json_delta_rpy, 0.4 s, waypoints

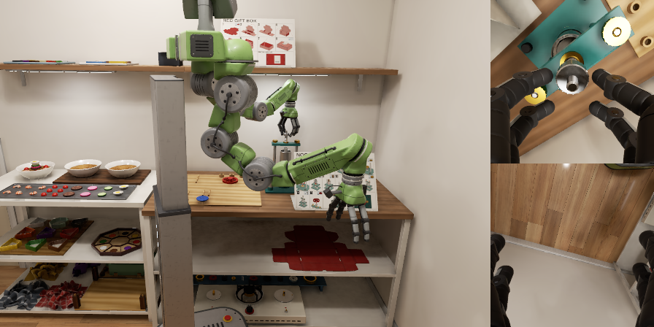R 379 -423 1014, 0 0 -100, 0 100 0, 126, tips 18 -74 147, 18 74 147, -18 74 147, -18 -74 147. L 598 481 1107, -1 0 -100, -53 85 1, 37, tips 19 26 147, 18 -27 147, -18 -26 146, -18 27 146. Base. Camera -233 -1230 1522, 31 90 -30, 95 -32 1

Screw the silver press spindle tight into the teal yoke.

{"right": {"position": {"x": -0.1, "y": -0.1, "z": 0.0}}, "left": {"position": {"x": -13.0, "y": 8.1, "z": -0.3}, "rotation": {"roll": 0.5, "pitch": -0.7, "yaw": 52.6}, "thumb": {"thumb_x": 0.0, "thumb_y": 0.6, "thumb_z": -0.6}, "index": {"index_x": 0.0, "index_y": 0.0, "index_z": -0.4}, "middle": {"middle_x": 0.0, "middle_y": -0.3, "middle_z": 0.0}, "ring": {"ring_x": 0.0, "ring_y": -0.1, "ring_z": 0.7}}, "base": {"forward": 0.1, "left": -0.1, "turn_left": 0.0}}
